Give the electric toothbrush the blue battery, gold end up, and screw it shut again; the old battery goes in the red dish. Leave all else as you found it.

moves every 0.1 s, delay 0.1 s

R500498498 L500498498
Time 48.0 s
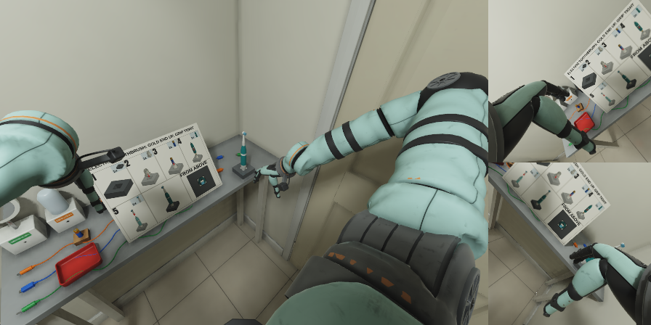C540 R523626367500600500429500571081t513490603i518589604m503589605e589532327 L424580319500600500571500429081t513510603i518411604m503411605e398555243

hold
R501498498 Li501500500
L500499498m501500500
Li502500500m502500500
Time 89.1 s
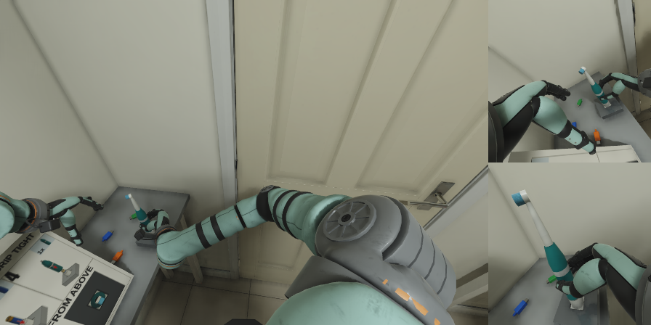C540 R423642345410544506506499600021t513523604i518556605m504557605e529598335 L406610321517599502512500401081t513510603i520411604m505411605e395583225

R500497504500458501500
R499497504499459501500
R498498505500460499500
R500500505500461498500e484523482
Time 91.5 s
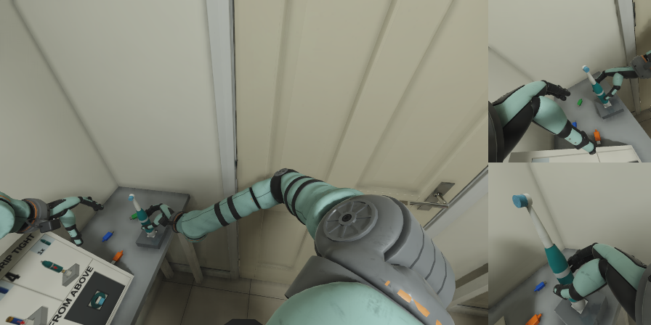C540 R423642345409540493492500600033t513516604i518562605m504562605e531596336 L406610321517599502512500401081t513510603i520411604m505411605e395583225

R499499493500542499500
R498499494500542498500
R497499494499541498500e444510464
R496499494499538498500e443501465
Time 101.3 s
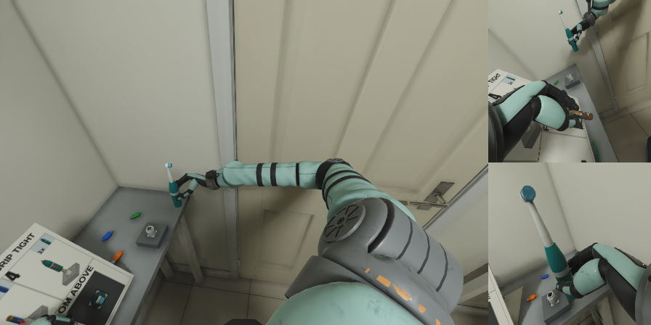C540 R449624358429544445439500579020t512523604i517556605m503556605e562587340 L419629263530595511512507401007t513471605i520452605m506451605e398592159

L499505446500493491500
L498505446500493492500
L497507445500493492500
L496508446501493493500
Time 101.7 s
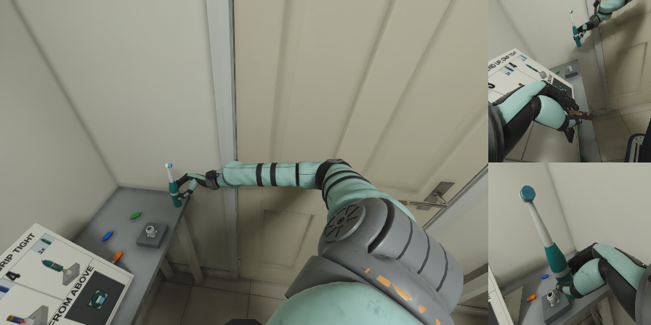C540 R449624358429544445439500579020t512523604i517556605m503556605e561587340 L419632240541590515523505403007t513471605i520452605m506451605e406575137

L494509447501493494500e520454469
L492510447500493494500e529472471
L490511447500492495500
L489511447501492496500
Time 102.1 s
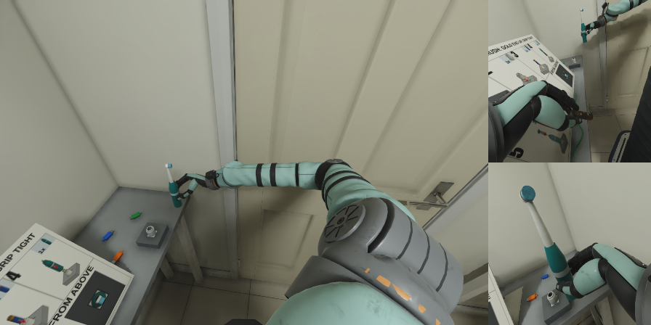C540 R449624358429544445439500579020t512523604i517556605m503556605e561587340 L416636217548586520534504406007t513471605i520452605m506451605e419563124

L486512447502491496500
L483514448502491496500
L480515451502492495500
L477514455501492495500e526521497
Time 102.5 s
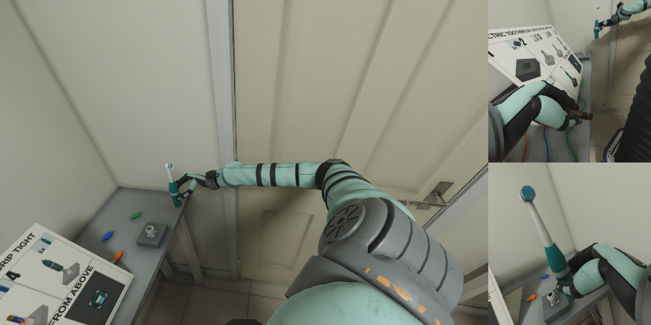C540 R449624358429544445439500579020t512523604i517556605m503556605e561587340 L409641196550582529545504411007t513471605i520452605m506451605e438569116

L475514460501492495500e521526501
L475513465501492495500e512526505
L477511472501493495500e504524508
L480509478500495495500e501520508
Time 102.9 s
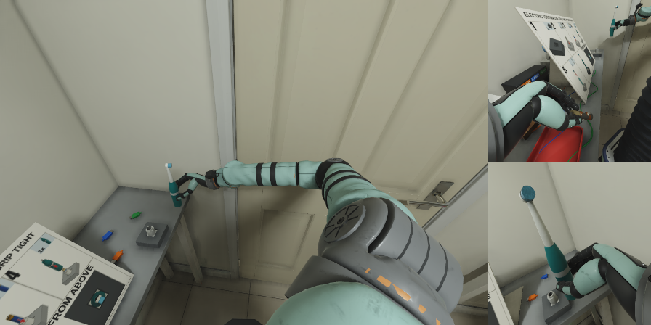C540 R449623358429544445439500579020t512523604i517556605m503556605e561587340 L399647180553577537555502417007t513471605i520452605m506451605e444580118

L484508484500496496500e498517508
L489506488500497498500e497511505
L494502493500498499500i499504499m499505498
hold
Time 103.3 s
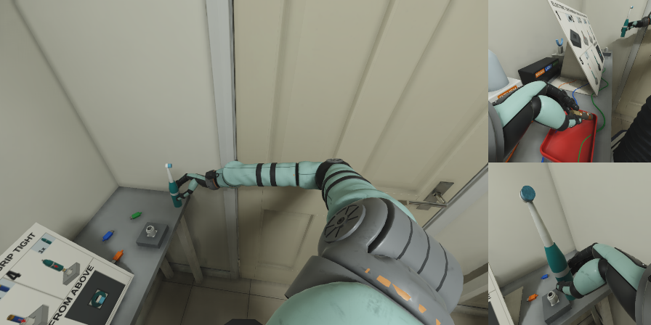C540 R449624358429544445439500579020t512523604i517556605m503556605e561587340 L393650174555573540559500419007t513471605i520452605m506451605e443585120

hold
hold
hold
hold
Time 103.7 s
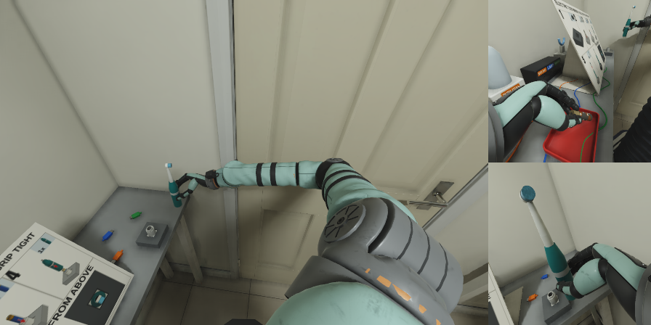C540 R449623358429544445439500579020t512523604i517556605m503556605e561586340 L393650173554573541560500420007t513471605i520452606m505451605e443585120

L500499501
hold
L501499501
hold
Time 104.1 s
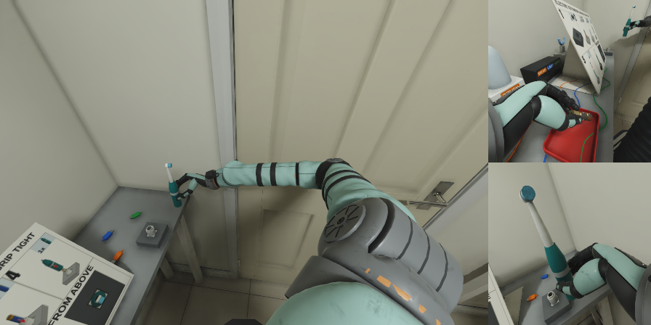C540 R449623358429544445439500579020t512523604i517556605m503556605e561587340 L393650174554573541560500420007t513471605i520452606m505451605e443585120

hold
L500508500
L499517500
L499518500
L500516500
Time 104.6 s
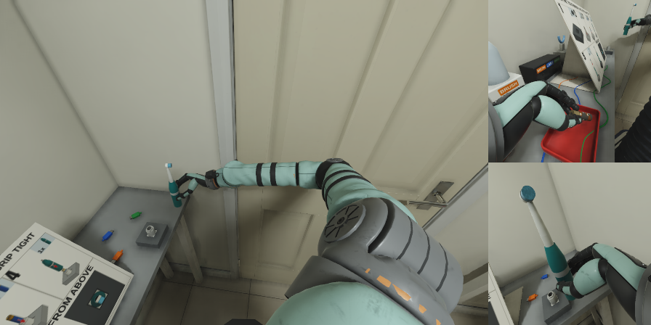C540 R449623358429544445439500579020t512523604i517556605m503556605e561587340 L393655174555573541560500420007t513471605i520452606m505451605e442589123

L500512499
L499507499
L499506499
L498506499
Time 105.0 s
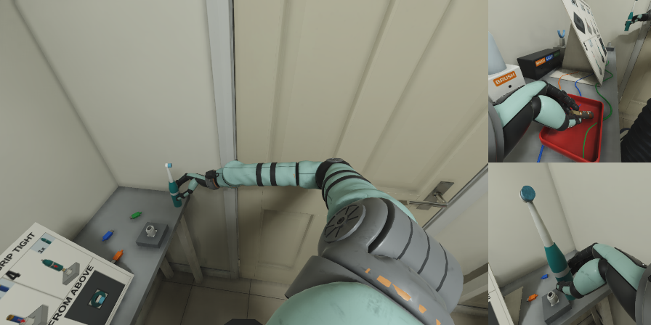C540 R449623358429544445439500579020t512523604i517556605m503556605e561586340 L392660173555573541560500420007t513471605i520452606m505451605e441593125

L499503499
hold
hold
Lt500493498i500503499m500504498
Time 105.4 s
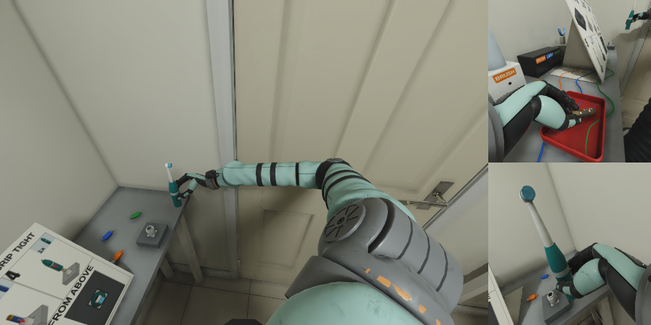C540 R449623358429544445439500579020t512523604i517556605m503556605e561587340 L392662173555573541560500420007t513471605i520452605m505451606e441593125

Lt500498500i500501500m500501500
Lt500501500i500499500m500499500
Lt500501500i499498500m500499500
Lt500502500i500498500m500498500
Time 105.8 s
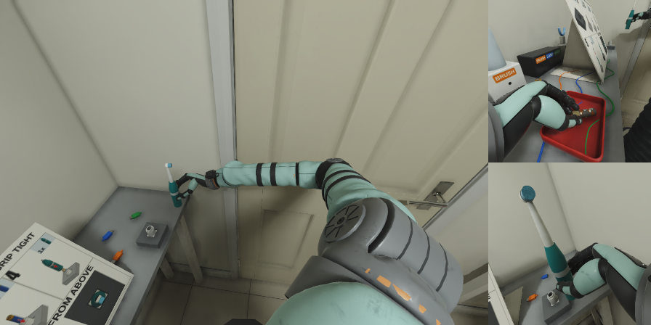C540 R449623358429544445439500579020t512523604i517556605m503556605e561587340 L392662173554573541560500420010t513473605i520451606m505449606e441593125

Lt500502500i500497500m500497500
Lt500505500i500493500m500494500
Lt500508499i500490500m500491499
Lm500493499
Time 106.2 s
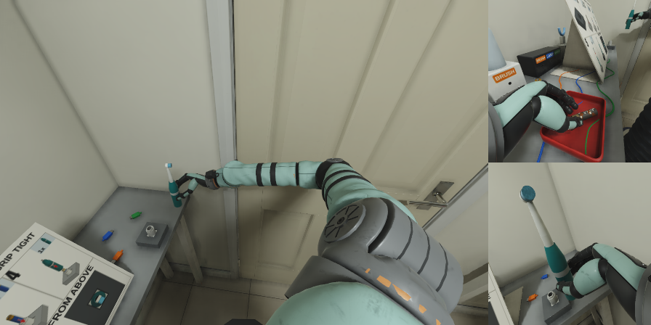C540 R449623358429544445439500579020t512523604i517556605m503556605e561587340 L392662173554573541560500420020t513477605i520445606m505444606e441593125

hold
hold
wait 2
L500498500
L500495500
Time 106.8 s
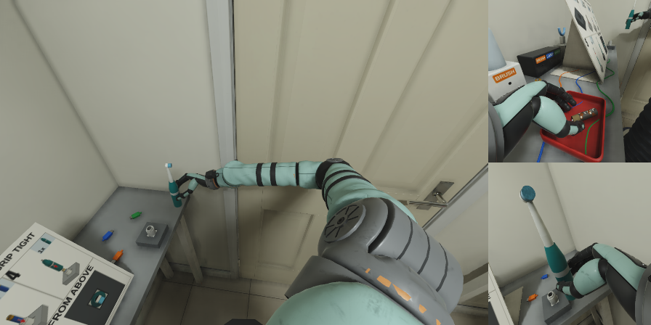C540 R449623358429544445439500579020t512523604i517556605m503556605e561587340 L392662173554573541560500420029t513482604i520440606m505439605e441593125

L501485500
L501474500
L498462501
L495456503500501501500
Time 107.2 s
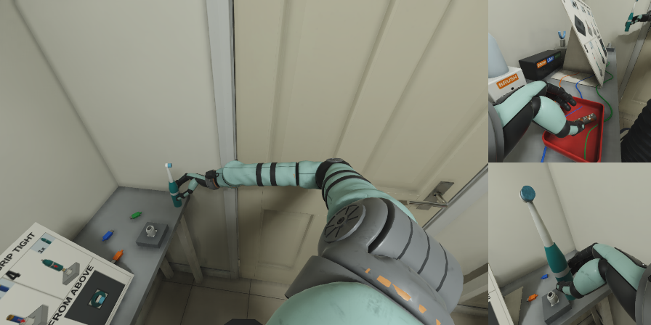C540 R449623358429544445439500579020t512523604i517556605m503556605e561587340 L391654173554574540560500420029t513482604i520440606m505439605e442587121

L492466506497502505500e502488494
L490479508495504510500
L488487508493505513500
L488492508492505514500
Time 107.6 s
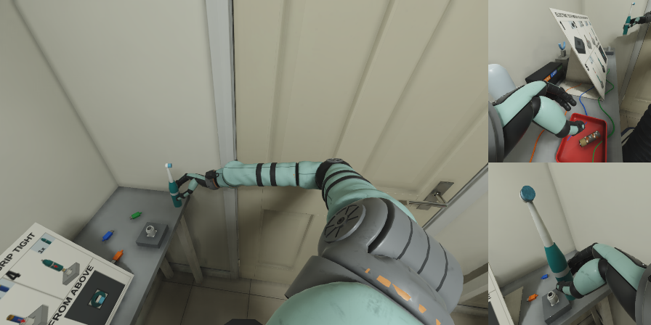C540 R449624358429544445439500579020t512523604i517556605m503556605e561587340 L387642176547581533556501417029t513482604i520440606m505439605e442582119

L487496509492505515500
L486497510492506515500
L485498510492506515500
L485499510492505515500
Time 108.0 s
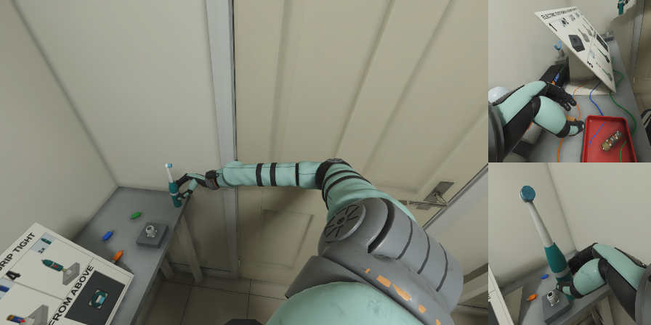C540 R449624358429544445439500579020t512523604i517556605m503556605e561587340 L381641179530593519548502412029t513482604i520440606m505439605e439582120

L486499510492505515500
L486498510492505515500
L488499509492505514500
L491501507493505512500
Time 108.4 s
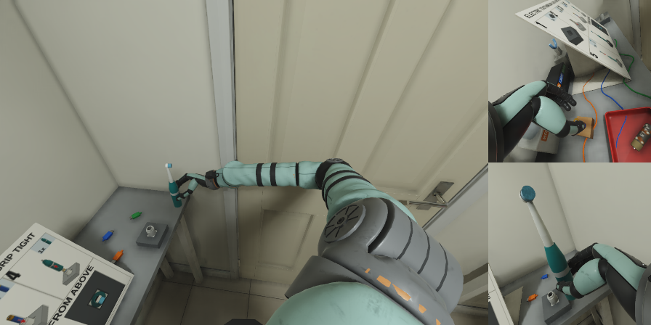C540 R449624358429544445439500579020t512523604i517556605m503556605e561587340 L373642183510599506541501409029t513482604i520440606m505439605e436582121

L494506505496503508500
L496510503
L497507501500500501500
hold
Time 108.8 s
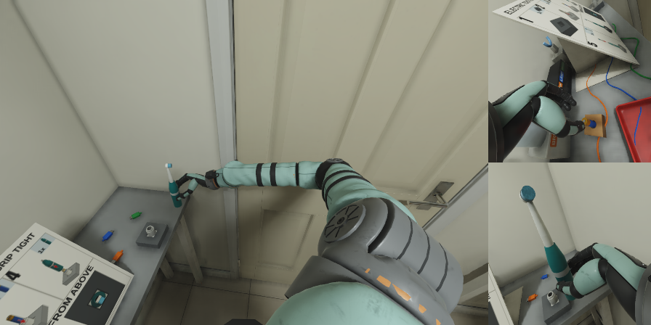C540 R449624358429544445439500579020t512523604i517556605m503556605e561587340 L370645185500600500537500407029t513482604i520440606m505439605e435585123

L501499500
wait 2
L501498500
hold
L501498500
Rt503525491i500482493
hold
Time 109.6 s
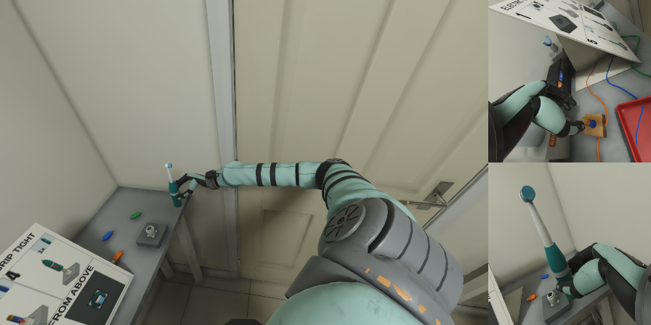C540 R449624358429544445439500579020t512523604i517556605m503556605e561587340 L370645185500600500537500407029t513482604i520440606m505439605e435585123

hold
L499505499
L498512498
L498515498
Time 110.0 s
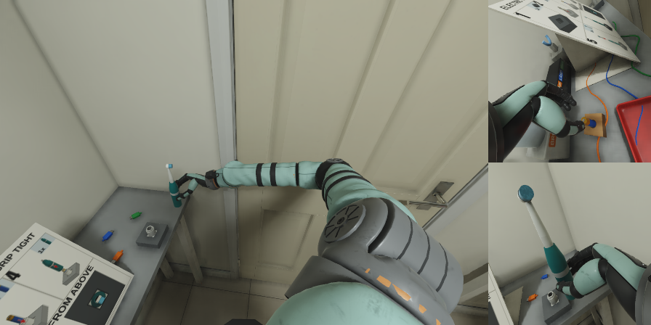C540 R449624358429544445439500579020t512522604i518555605m503556605e561587340 L370647185500600500537500407029t513482604i520440606m505439605e435587124

L499515498
L500514499
L500511500
L501506500
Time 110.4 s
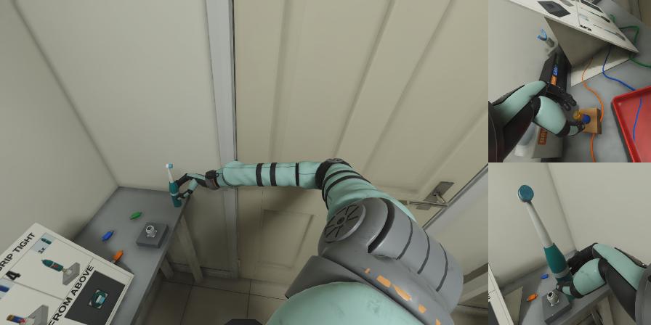C540 R449624358429544445439500579020t512522604i518555605m503556605e561587340 L369654184500600500537500407029t513482604i520440606m505439605e435591126

hold
hold
hold
Lt500496500i500506500m500505500
Rt504526491i499483494
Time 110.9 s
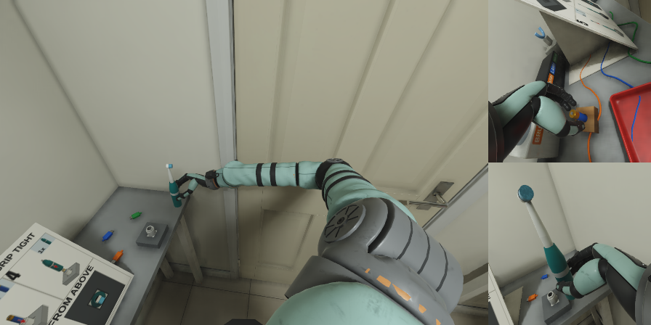C540 R449624358429544445439500579020t512522604i518555605m503556605e561587340 L369655184500600500537500407028t513481604i520441606m505440605e435591126

Lt500496500i500506500m500505500
Lt500496500i500506499m500505500
Li500506499m500505500
Lt500497500i500506500m500505500
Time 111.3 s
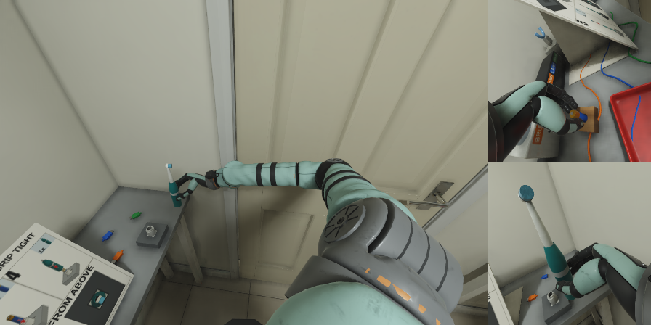C540 R449624358429544445439500579021t513522605i518555605m503556605e561587340 L369655184500600500537500407016t513476604i520449605m505447605e435591126

Lt500497500m500505500
Lt500496500i500504500m500505500
Li500506500m500505500
Lt499500500i500503500m500501500
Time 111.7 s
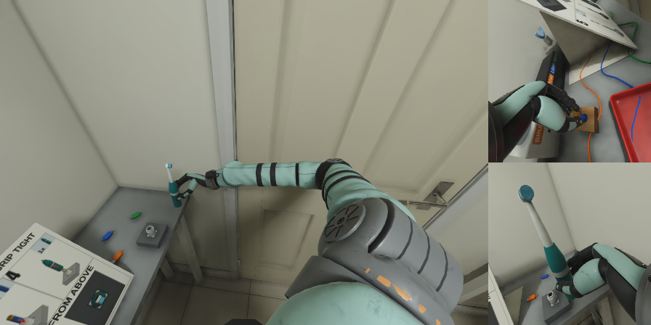C540 R449624358429544445439500579021t513522605i518555605m503556605e561587340 L369655184500600500537500407009t513474605i521454606m505452606e435591126

Lt500496499i499502499m500502499
Lt500492498i498502498m500503498
L500493500
L500482500t501492498i499503499m500504498
